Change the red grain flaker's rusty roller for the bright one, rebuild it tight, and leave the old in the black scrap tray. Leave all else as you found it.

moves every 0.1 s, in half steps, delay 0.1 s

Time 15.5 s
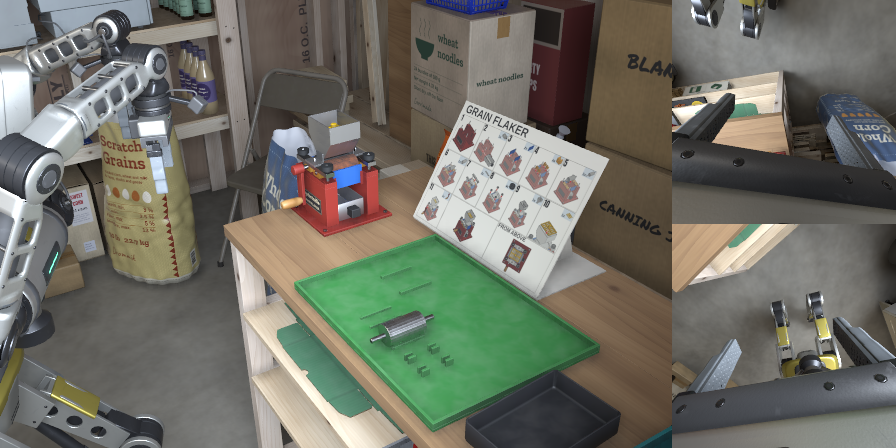C528 R414638549500600500512500401110e380604489 L381637617500600500487500599110e316612627

hold
R500498500 L500498500
R500490500e500490500 L500490500e500490500
R500478500e500478500 L500478500e500478500
R500468500e500466500 L500468500e500466500
R500460500e500460500 L500460500e500460500
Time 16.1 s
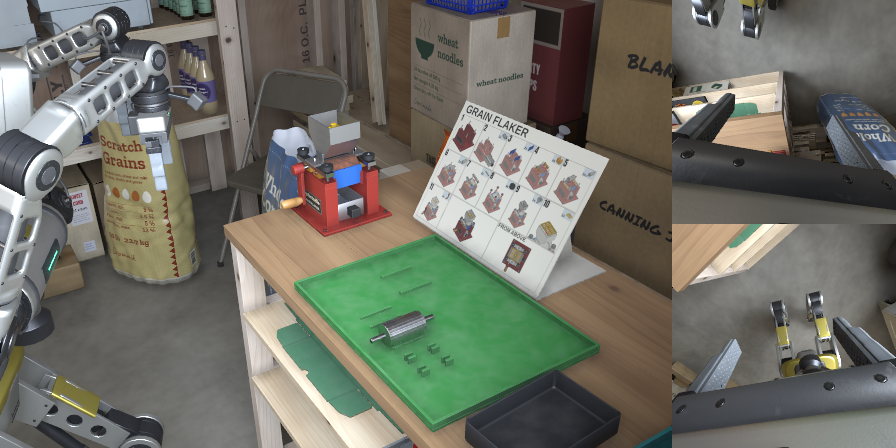C528 R414635549500600500512500401110e380602489 L381635617500600500487500599110e316610627

R500452500e500458502 L500452500e502456498
R500448500e501460504 L500446500e504454497
R500452500e501460504 L500452500e502456498
R500458500e500458500 L500458500e500458500
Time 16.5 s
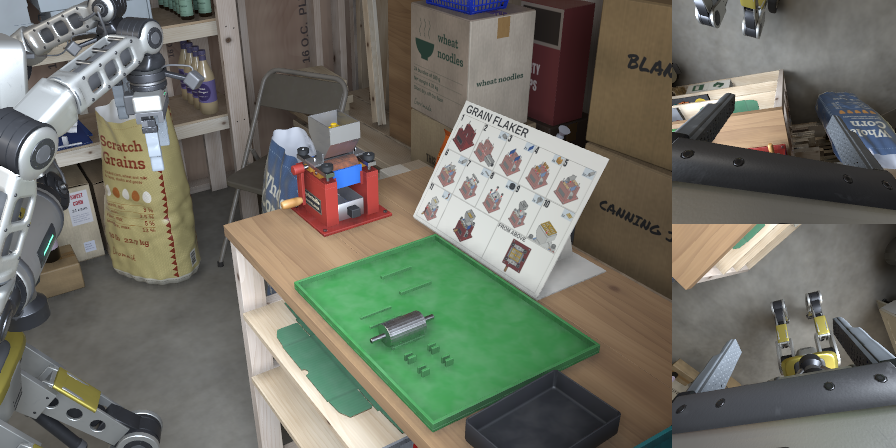C528 R414625549500600500512500401110e380593489 L381624617500600500487500599110e317601627

R500460500e500458500 L500460500e500458502
R500458500e500458500 L500458500e500458500
R500458500e500458500 L500460500e500460500
R500458500e500458500 L500460500e500458500
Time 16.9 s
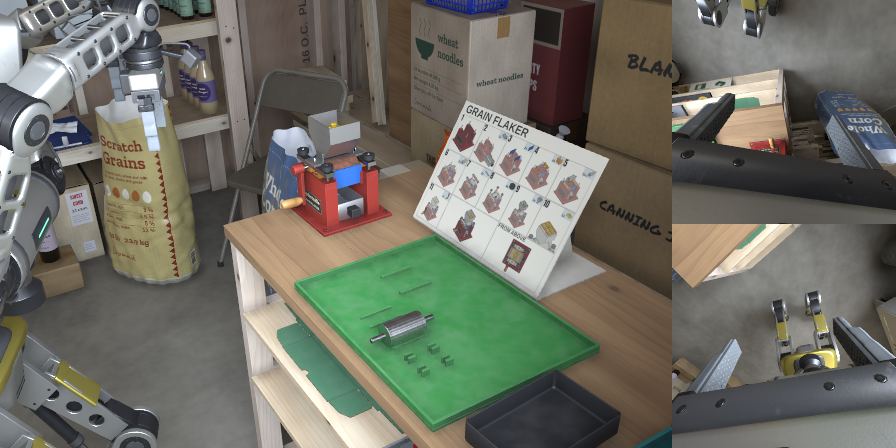C528 R414616549500600500512500401110e380584490 L381615617500600500487500599110e317592627

R500460500e500458500 L500460500e498460502
R500460500e500458500 L500458500e500458500
R500460500e500458498 L500460500e500458500
R500458500e500458500 L500460500e500458500
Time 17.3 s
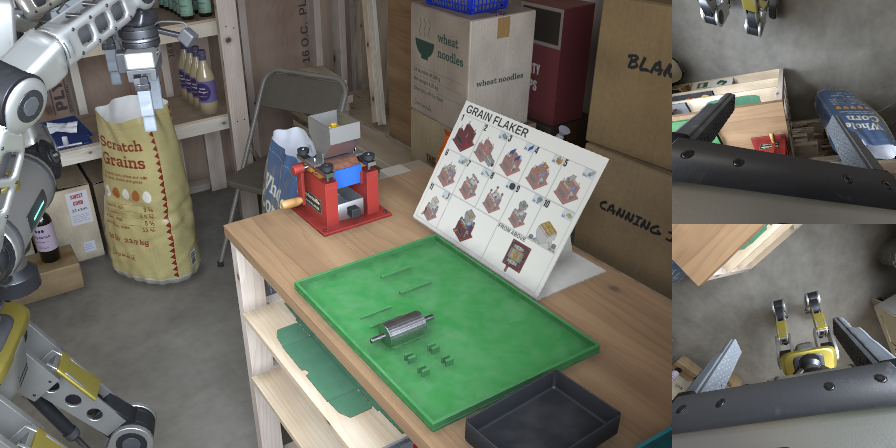C528 R414607549500600500512500401110e380575490 L381606617500600500487500599110e317583627

R500458500e500458500 L500460500e500458500
R500460500e500458500 L500458500e500458500
R500458500e500458500 L500456500e500458500
R500458500e500458500 L500460500e500458500
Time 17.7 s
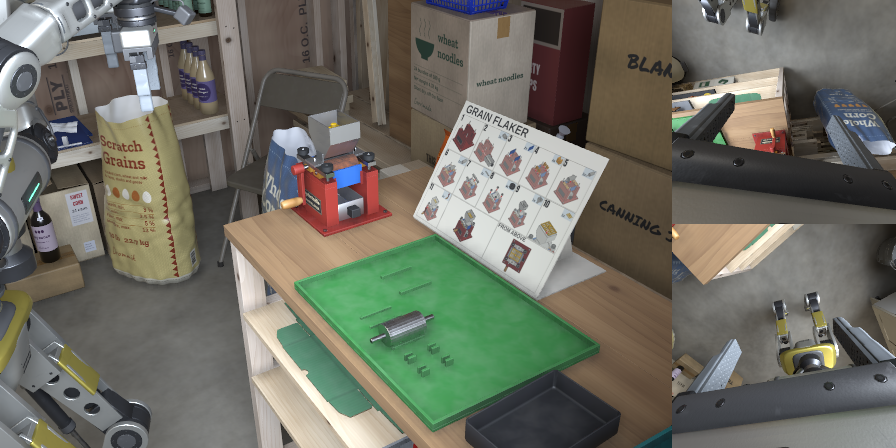C528 R414598549500600500512500401110e380566490 L381598617500600500487500599110e317574627

R500458500e500458500 L500460500e500458500
R500460500e500458500 L500460500e500458500
R500460500e500458500 L500458500e500458500
R500462500e502458498 L500462500e498460502
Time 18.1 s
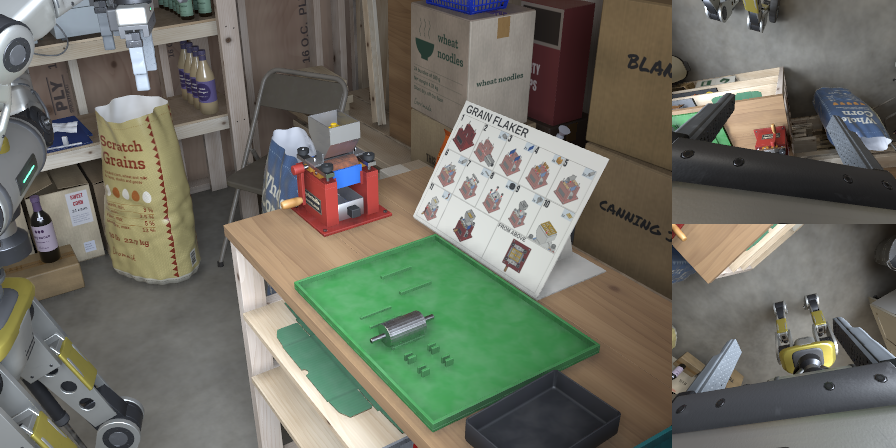C528 R414589549500600500512500401110e380557490 L381589617500600500487500599110e317565627

R500470500e501458494 L500470500e497462505
R500482500e499470496 L500482500e497474505
hold
hold
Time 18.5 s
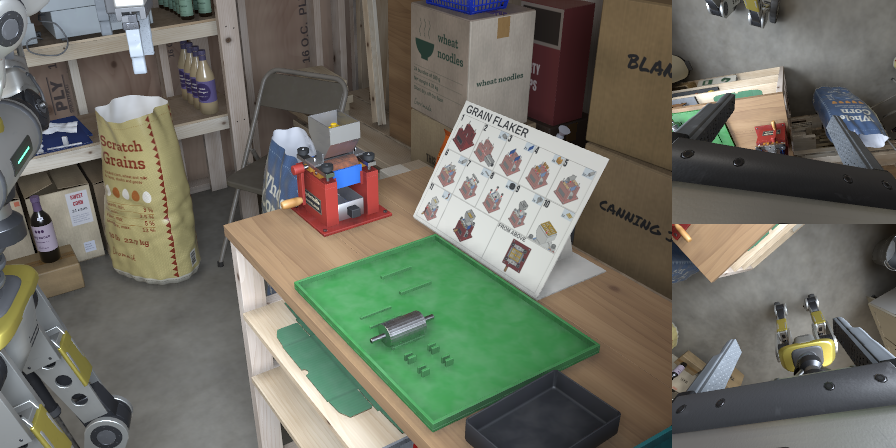C528 R414583549500600500512500401110e380549489 L381582617500600500487500599110e316557627

hold
hold
hold
hold
B500500494
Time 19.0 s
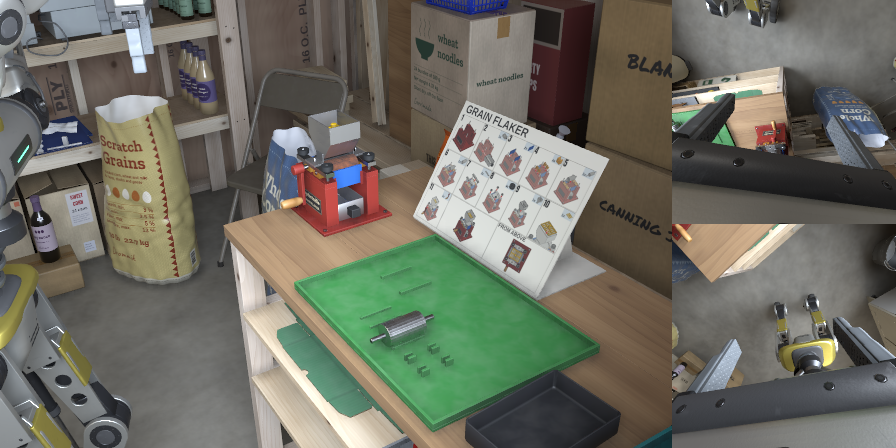C528 R414583549500600500512500401110e380549489 L381582617500600500487500599110e316557627

B500500485
B500500473
R502500498 B500500462
B500500452
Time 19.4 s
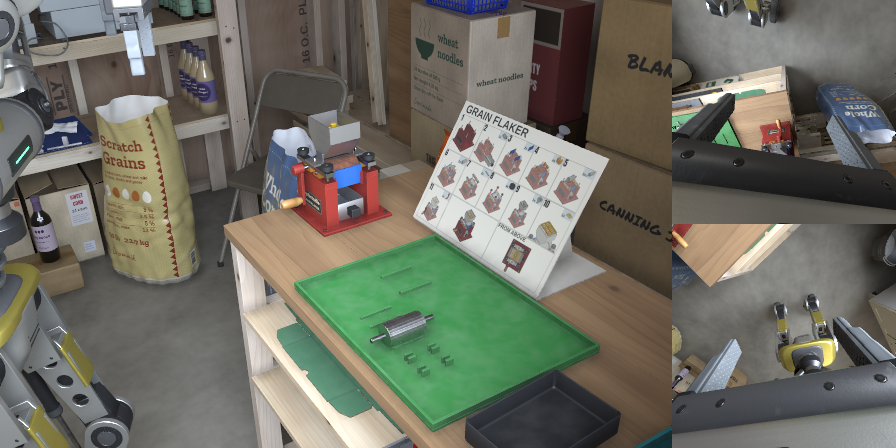C528 R415583545500600500507500400110e378549487 L386582614500600500493500600110e320557628

L502498498 B500500444
B500500436
B500500430
R500500498 B500500425
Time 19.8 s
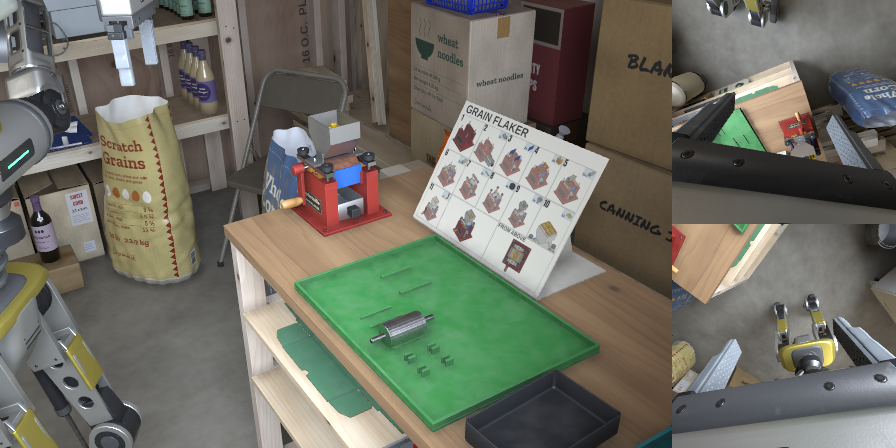C528 R416583530500600500489500401110e371549480 L400582603500600500511500599110e337557628

B500500422
L500500500 B500500420
B500500420
R500498500 B500500422
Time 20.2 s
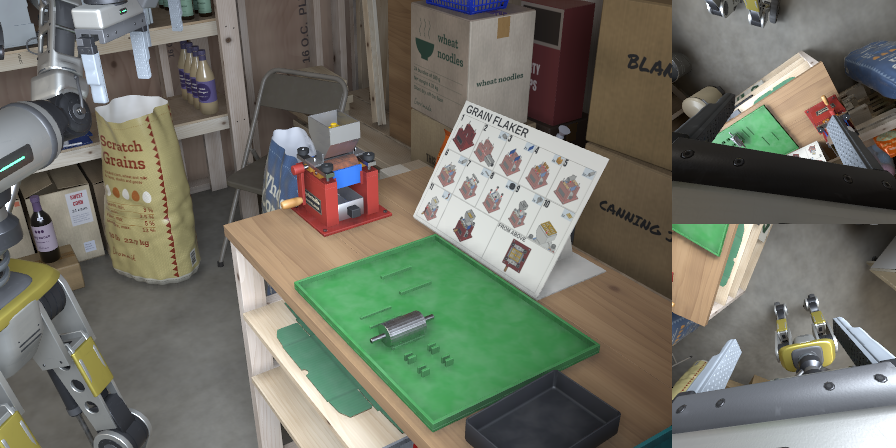C528 R414583510500600500466500406110e358549472 L415582585500600500533500594110e359557624

L500500500 B500500426
B500500431
B500500437
B500500444
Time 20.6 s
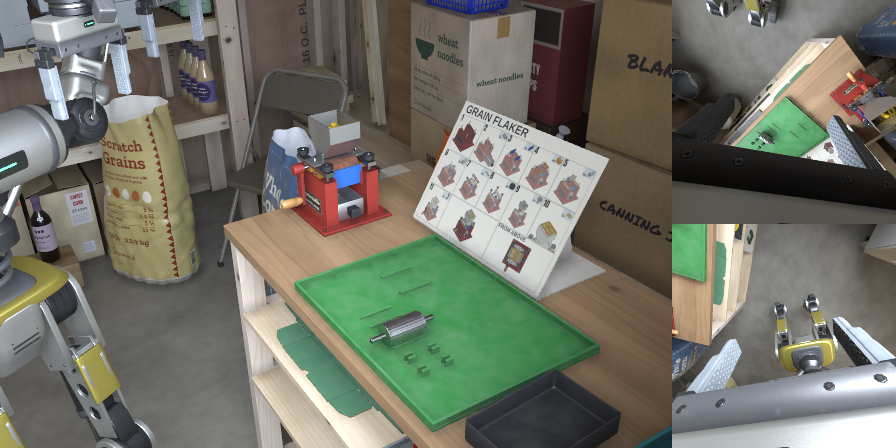C528 R408583492500600500447500415110e345549467 L425582565500600500553500585110e380557615

B500500453
B500500463
R500500502 L500500502 B500500474
B500500485
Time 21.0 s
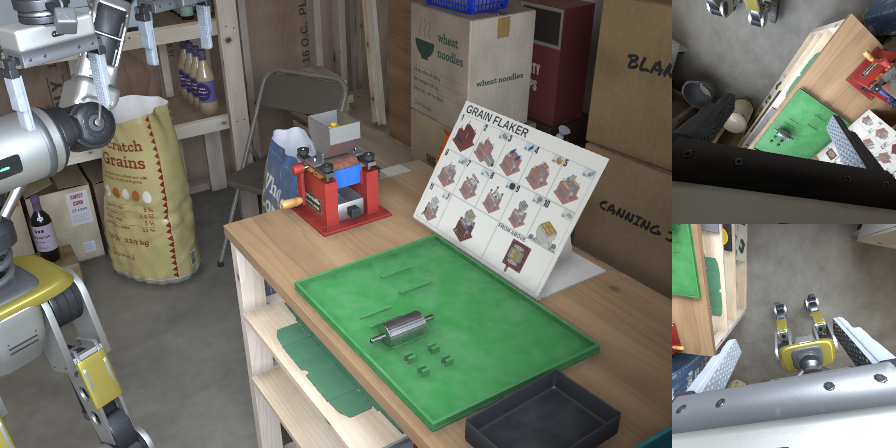C528 R402583482500600500436500423110e336549466 L429582552500600500564500577110e392557607

L501500504 B502500496
R500500502 B508500507
L500500500 B519500519
B531501530
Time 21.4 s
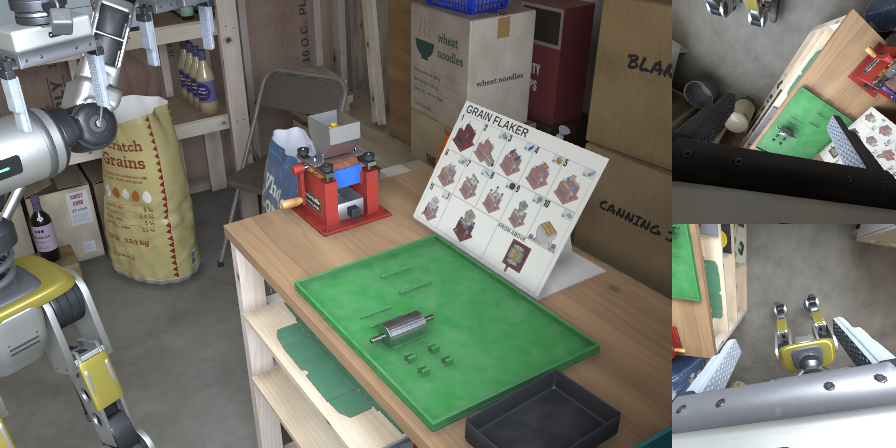C528 R403583481500600500436500423110e336549465 L430582552500600500564500577110e394557606

R506502497 L504502497 B543502539
R506502499 B551502547
B558502554
B563503559
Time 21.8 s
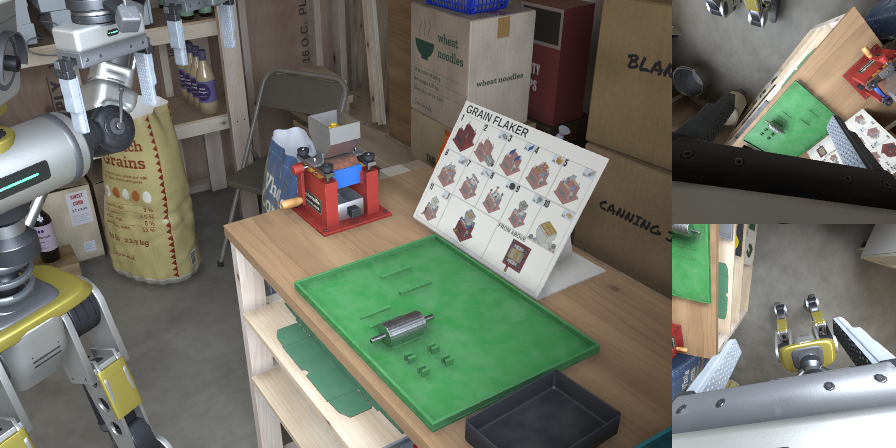C528 R424583479500600500446500416110e356549456 L442582552500600500554500584110e398557602

B566504562
B567504563
B566504562
B562504559
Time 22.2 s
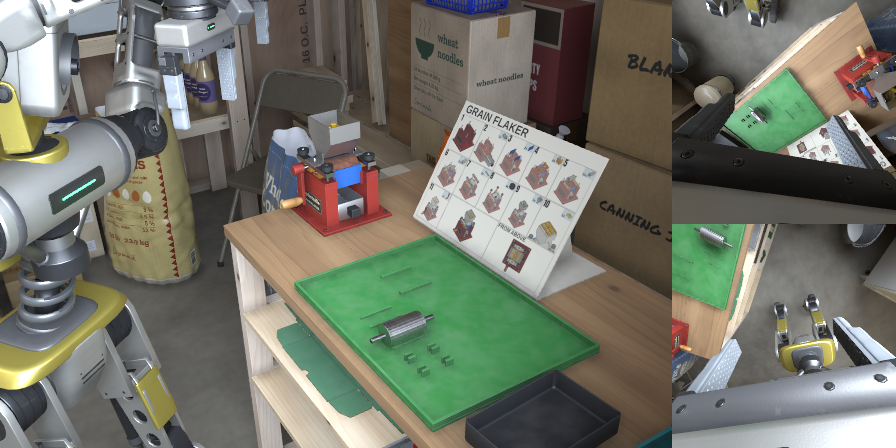C528 R455583481500600500463500407110e392549445 L459582556500600500537500593110e407557597

B556503554
B549502547
B541502539
B530501529
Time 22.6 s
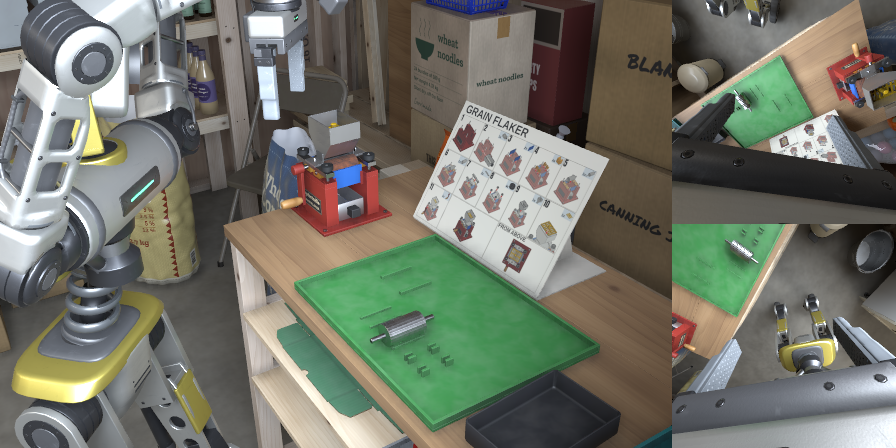C528 R480583487500600500477500403110e425549442 L473582561500600500523500597110e415557594

B519500518
R496498499 L496498501
hold
hold
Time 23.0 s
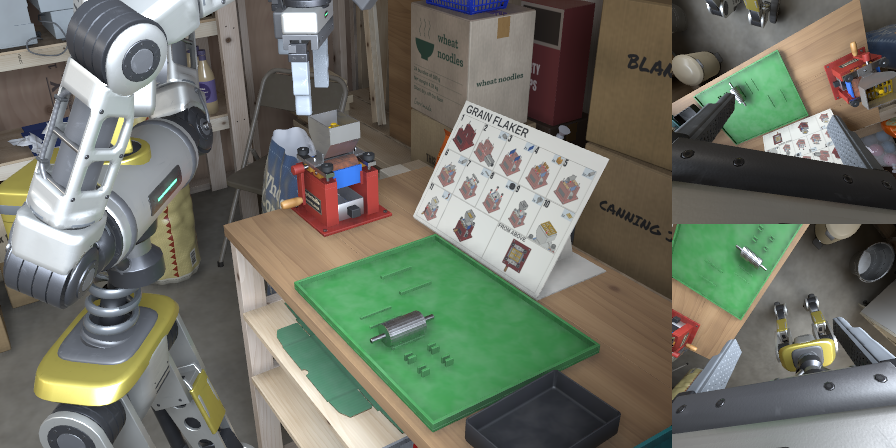C528 R488583489500600500482500402110e437549442 L477582563500600500518500598110e418557593

L500500500
hold
hold
hold
